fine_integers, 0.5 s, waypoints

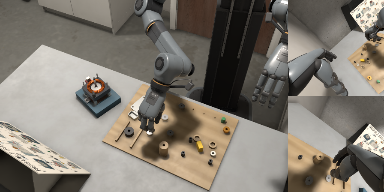R 575 -265 107, -1 0 -100, 92 -40 0, 21, tips 16 28 123, 25 65 125, 6 65 124, -13 40 66. L 522 61 316, 0 0 -100, -93 36 0, 96, tips 17 13 122, 29 -106 123, 6 -107 125, -18 -107 121. Base. Camera 1204 -129 1038, -62 -16 -77, -22 98 -3
57518,-26503,10706,26298,17167,-113,2068,1641,2816,12330,2518,6534,12474,560,6534,12444,-1312,4033,6621,52194,6124,31611,-17702,25939,-16,9600,1685,1264,12196,2906,-10601,12348,560,-10693,12458,-1799,-10703,12099,0,0,0

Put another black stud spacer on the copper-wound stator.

62206,-14999,6765,23756,20619,-142,2053,1651,2810,12327,2500,6543,12472,560,6541,12441,-1329,4002,6592,52205,6118,31628,-17713,25939,-36,9600,1685,1264,12196,2906,-10599,12348,560,-10691,12459,-1799,-10702,12099,-5,-1,-2
